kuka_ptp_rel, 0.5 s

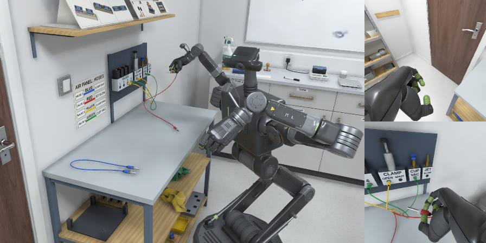R joints 112 137 -55 100 80 -89 51, 98 -710 265, 51 5 -86, 9 -100 -1, 2, tips 18 34 107, 20 57 108, 6 45 63, -10 42 56, -22 42 51. L joints -12 107 53 120 94 -68 77, 460 277 285, 18 -45 -88, -93 -36 0, 13, tips 17 -27 106, 17 -67 107, 6 -44 74, -10 -40 66, -22 -39 59. Torso joints 182. Base. Camera 1009 1086 792, -45 -80 -39, -88 47 4

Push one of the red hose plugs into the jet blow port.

R: PTP_REL {A1 -7.98, A2 -6.54, A3 -6.81, A4 -4.80, A5 -21.83, A6 -1.21, A7 32.31}
R: GRIP(0.0)
